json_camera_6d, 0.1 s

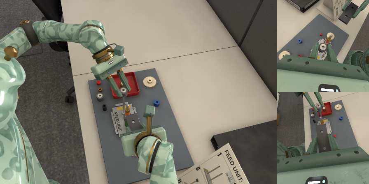R -7 110 744, -22 -15 97, 96 -21 18, 35. L -51 -4 857, 45 85 28, -75 53 -40, 26. Camera 866, 3 -58 -81
{"right": {"position": [-0.007, 0.110, 0.744], "rotation": [-0.172, -0.967, -0.186, 0.961, -0.206, 0.184], "gripper": 0.035}, "left": {"position": [-0.051, -0.004, 0.857], "rotation": [0.487, 0.027, -0.873, -0.748, 0.529, -0.400], "gripper": 0.026}}

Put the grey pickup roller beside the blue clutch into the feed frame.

{"right": {"position": [-0.007, 0.110, 0.744], "rotation": [-0.172, -0.967, -0.186, 0.961, -0.207, 0.184], "gripper": 0.000}, "left": {"position": [-0.052, 0.011, 0.879], "rotation": [0.486, 0.027, -0.873, -0.747, 0.531, -0.400], "gripper": 0.001}}
